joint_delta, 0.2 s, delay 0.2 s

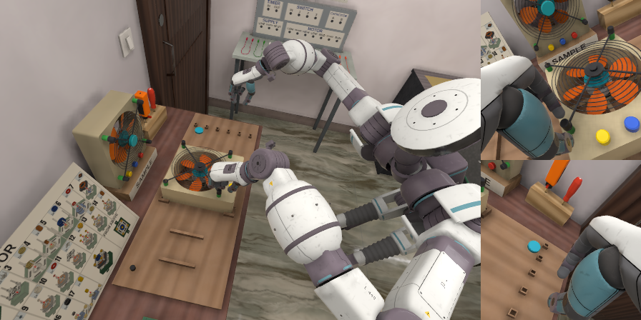R joints 152 88 -93 123 73 -87 53, 620 -490 1016, -1 -1 -100, 94 -35 0, 13, tips 22 34 153, 23 82 154, 9 54 93. L joints 137 34 -88 109 72 -68 63, 748 -58 977, -3 -13 -99, -94 35 -2, 13, tips 21 -34 153, 23 -82 155, 9 -54 92. Torso joints 267. Base. Camera 860 443 1697, -20 -64 -74, -98 17 11

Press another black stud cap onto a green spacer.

R500500500500500500500501t500500500i500500500m500500501 L497507496514501497508499t500500500i500500500m500500501
